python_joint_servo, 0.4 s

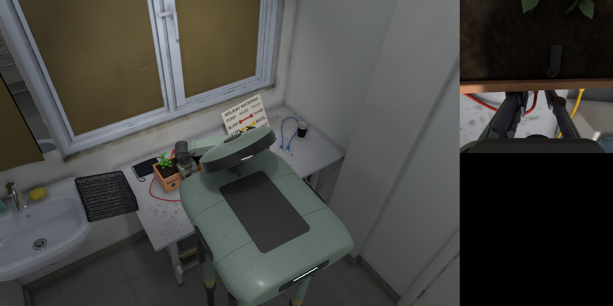R joints 60 101 -92 127 -89 87 -119, 626 -7 57, 7 -13 -99, 10 -99 14, 29. Torso joints 600. Base. Camera -513 382 1404, 63 -34 -70, -48 -88 0
arm.servo_j([1.044, 1.761, -1.601, 2.216, -1.552, 1.526, -2.074])
arm.gripper.move(0.029)
torso.move(0.600)
base.move(0.000, 0.000, 0.000)

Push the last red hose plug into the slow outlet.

arm.servo_j([1.081, 1.832, -1.452, 2.240, -1.409, 1.589, -2.059])
